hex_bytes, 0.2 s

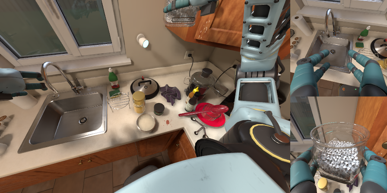R 123 35 427, -25 32 91, 97 0 26, 105, tips 18 -62 131, 19 60 132, -19 57 132, -19 -58 131. L -406 237 252, -29 72 63, 91 0 42, 44, tips 19 30 131, 19 -30 131, -19 -30 131, -19 30 131. Base. Head -25 49. Camera 678, 0 76 65, 100 0 0

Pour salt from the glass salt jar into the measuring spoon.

80080080080080080031580080080080080080080080080080080080080480580480080080099C8008008008008008008008008008008008007DE82C694800800
